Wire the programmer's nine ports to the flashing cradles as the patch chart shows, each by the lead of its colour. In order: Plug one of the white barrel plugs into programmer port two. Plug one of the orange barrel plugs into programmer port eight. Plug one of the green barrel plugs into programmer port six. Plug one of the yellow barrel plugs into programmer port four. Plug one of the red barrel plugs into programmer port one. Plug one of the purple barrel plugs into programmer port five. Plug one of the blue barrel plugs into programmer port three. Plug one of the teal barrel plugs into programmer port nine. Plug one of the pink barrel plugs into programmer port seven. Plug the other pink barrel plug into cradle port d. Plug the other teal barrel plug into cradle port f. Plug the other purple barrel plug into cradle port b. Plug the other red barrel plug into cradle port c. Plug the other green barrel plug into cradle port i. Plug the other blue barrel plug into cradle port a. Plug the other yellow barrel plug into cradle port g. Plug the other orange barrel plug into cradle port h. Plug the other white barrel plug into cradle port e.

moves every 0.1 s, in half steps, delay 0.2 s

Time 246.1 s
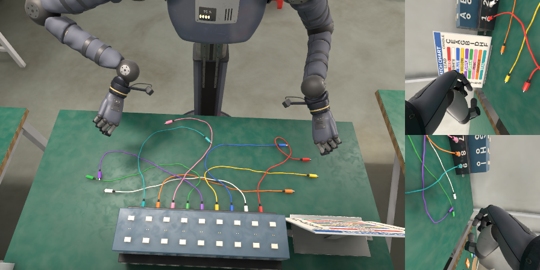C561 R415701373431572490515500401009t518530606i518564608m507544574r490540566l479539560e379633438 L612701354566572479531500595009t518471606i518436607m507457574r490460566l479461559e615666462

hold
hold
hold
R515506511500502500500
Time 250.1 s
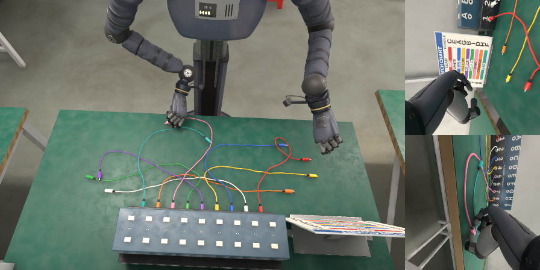C561 R468744404434571475536500407009t518530606i518564608m507544574r490540566l479539560e422672462 L612700354566572479531500595009t518471606i518436607m507457574r490460566l479461559e614665462

L500500500
hold
Rt500504501i500497501
R500506503i500496501
R500510503t500504500i500495500
R500512503t501503500i501495500
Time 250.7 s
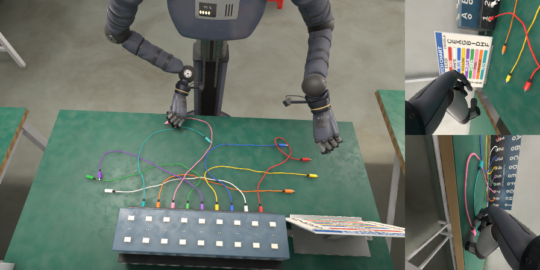C561 R468744403435572475536500407008t517530606i518563608m507544574r490540566l479539560e422673462 L612700354566572479531500595009t518471606i518436607m507457574r490460566l479461559e614664462

R498514504i501495500
Rt501502500
R498514507503498500500t501497500i501495500
Rt501506497i501493497m500500499r500500499l500500499
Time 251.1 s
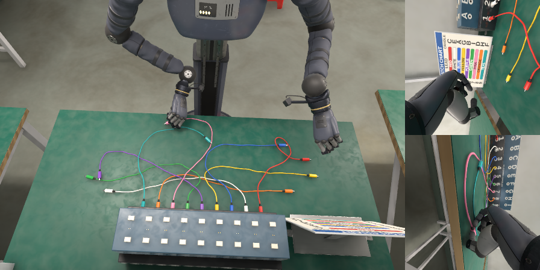C561 R468744403435571474536499407003t517534606i518560607m507544574r490540566l479539560e422673462 L612700354566572479531500595009t518471606i518436607m507457574r490460566l479461559e614664462

Rt503515492i503485492m500500497r500500497l501500497
Rt503521487i504480487
Rm500500497r500500497l501501497
Rm500500497r500500497l501500497
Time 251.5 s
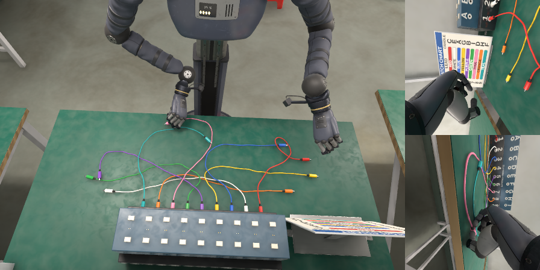C561 R468744402435572474536499407001t517535605i518559607m507544573r490540565l479539559e422673462 L612700354566572479531500595009t518471606i518436607m507457574r490460566l479461559e614664462

Rt503520487m500500497
Rm500500497r500500497l500500498
hold
R500500500500500500500i504479487m500500497r500501497l500500498
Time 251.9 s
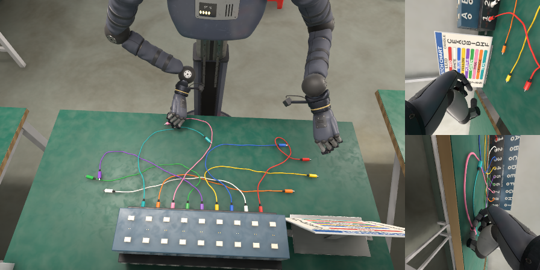C561 R468744402435572474536499407001t517536605i519560607m507544569r490540561l479539555e422673462 L612700354566572479531500595009t518471606i518436607m507457574r490460566l479461559e614664462

R498504504501500501500
R498506507503500503500t503521486i504479486m500500497l500501498
R500502508t503519488i503480488r500501499
R498494507t503521486i504478486m500501498
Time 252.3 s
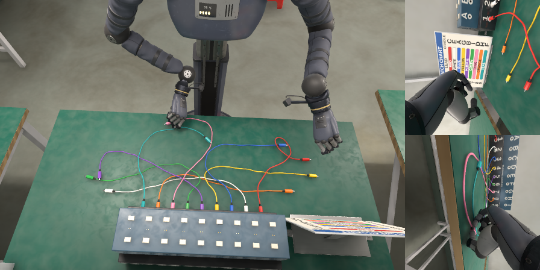C561 R468744402436572474536498407001t517536606i519559607m507544565r490541558l479539553e422673462 L612700354566572479531500595009t518471606i518436607m507457574r490460566l479461559e614665462

R499480501t504521486r499501499l500501499
R502464493500498500500t503520487i503480486r499501499
R511448479500494500500t503515490i503484489m500501499l500501499
R519438464500486500500t502511494i501488493m500501498r500501498l500501499
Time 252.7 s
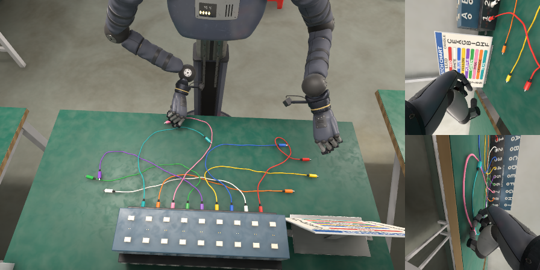C561 R468742403435572475536500407001t516536606i519559608m507545563r490541557l478541551e421672462 L612700354566572479531500595009t518471606i518436607m507457574r490460566l479461559e614664462

R528438445500478500500t502510495i501489494m500500499r500501499
R534444431500472500500t502510494i502490494
R540456420500468500500t502511493i503489493m500499501e491512443
R542464415500466500500t502514492i503487492e492512432
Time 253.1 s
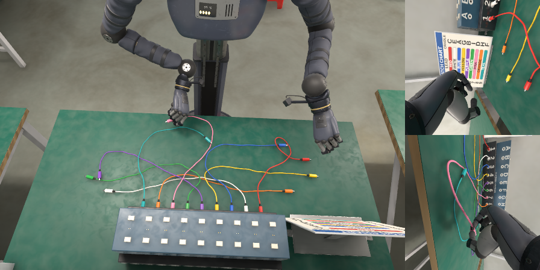C561 R472730396438572469545500411002t517535607i518558608m507546561r490543555l478542550e418672460 L612700354566572479531500595009t518471606i518436607m507457574r490460566l479461559e614664462

R543472414501464499500t502516491i503485491
R542478415501464499500t502518489i501483489
R542480415500464500500t503520487i503481487
R542480418500464500500t504522485i505479485
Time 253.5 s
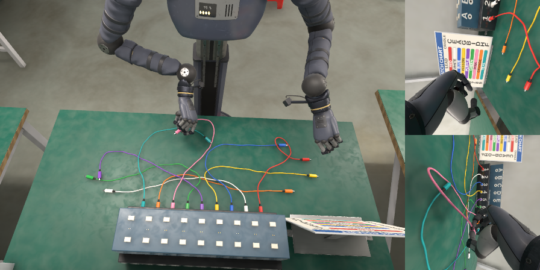C561 R482722378447572455566501425001t517535606i519558608m507545562r490543555l478542550e417674447 L612700354566572479531500595009t518471606i518436607m507457574r490460566l479461559e614664462

R542482418501464499500
R542482418501464499500e490486409
R542482415500462497500
R541480414500462497500
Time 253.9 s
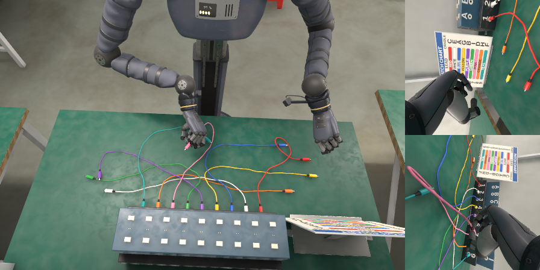C561 R492717359461572443583501445001t517535606i518558608m507545562r490543555l478542550e417674431 L612700354566572479531500595009t518471606i518436607m507457574r490460566l479461559e614664462

R542480415501464499500
R545478413501466499500
R545476413501466499500
R543472414501468499500
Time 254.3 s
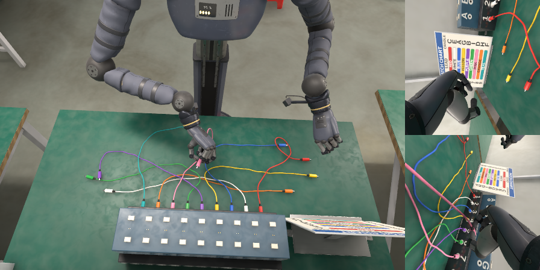C561 R502713341478572434595501469001t517535607i518558608m507545562r490543555l478542550e416670410 L612700354566572479531500595009t518471606i518436607m507457574r490460566l479461559e614664462

R539472421501476499500
R534474431501482499500
R526480449501490499500
R517484465
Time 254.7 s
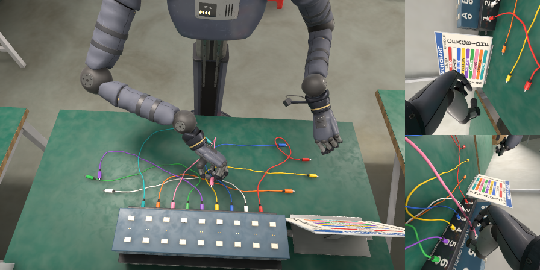C561 R512707323493572431600501491001t518535607i518558608m507545562r490543555l478542550e420660390 L612700354566572479531500595009t518471606i518436607m507457574r490460566l479461559e614664462

R508492485t502521486i504481487
R502498496t501517489i503485490m500501499r500501500
Rt500512492i502489493r500501499
Rt500510494i501490495
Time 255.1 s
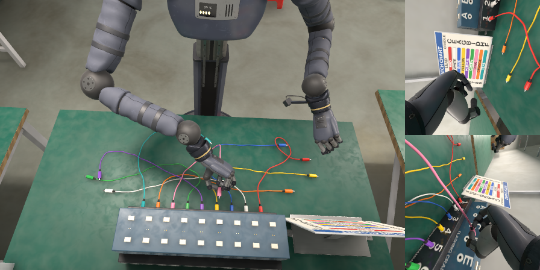C561 R516704314496573432600501495001t518535607i518558608m507545562r490543555l478542550e424655382 L612700354566572479531500595009t518471606i518436607m507457574r490460566l479461559e614664462

Rt501510494
Ri502490494m500499501r500500501
R500506497501500499500
R499516493
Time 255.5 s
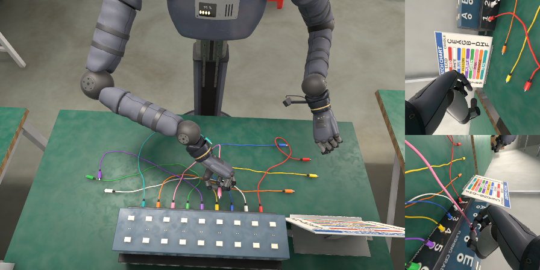C561 R516704314496573432600501495002t516535606i518558608m507546561r490544555l478542550e424655382 L612700354566572479531500595009t518471606i518436607m507457574r490460566l479461559e614664462

R498532483504498499500
R498544474507498499500
R498534474
R499518482503500500500
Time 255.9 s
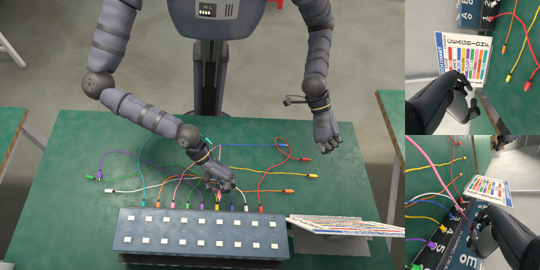C561 R516708313497574433600500496001t516535606i518558608m507545562r490543556l478542550e425655382 L612700354566572479531500595009t518471606i518436607m507457574r490460566l479461559e614664462

R500504489
R499500490
R498500489
R499500487
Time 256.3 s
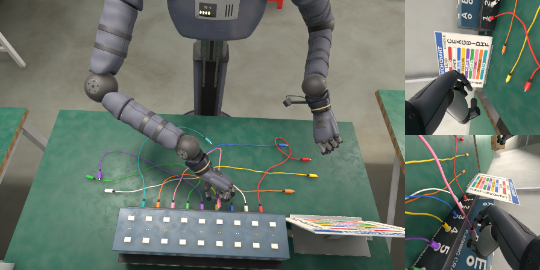C561 R516713308497576435600500496001t516535606i518558608m507545562r490543556l478542550e428654379 L612700354566572479531500595009t518471606i518436607m507457574r490460566l479461559e614664462

R499500487
R500500489
R500500492
R499498493
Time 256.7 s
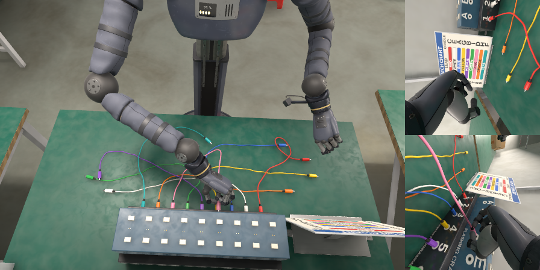C561 R516713306497576435600500496001t516535606i518558608m507545562r490543556l478542550e428653377 L612700354566572479531500595009t518471606i518436607m507457574r490460566l479461559e614664462

R498498491
R499498490t502511494i502489493l500500501
R499498490t502514492i503487492
R498498489t502516491i503485491
